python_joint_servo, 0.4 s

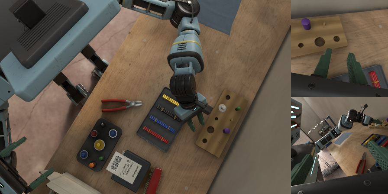R joints 68 40 20 117 -54 88 5, 391 -270 317, 12 99 -7, 91 -14 -39, 110. L joints 107 36 -67 95 -127 74 46, 680 164 103, 66 -16 -73, -19 -98 4, 32. Torso joints 373. Camera 579 -19 1055, -12 13 -99, 71 70 1
right.servo_j([1.188, 0.694, 0.347, 2.041, -0.946, 1.543, 0.088])
right.gripper.move(0.110)
left.servo_j([1.872, 0.632, -1.173, 1.661, -2.218, 1.286, 0.799])
left.gripper.move(0.032)
torso.move(0.373)

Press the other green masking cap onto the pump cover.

left.servo_j([1.884, 0.675, -1.145, 1.466, -2.222, 1.284, 0.755])
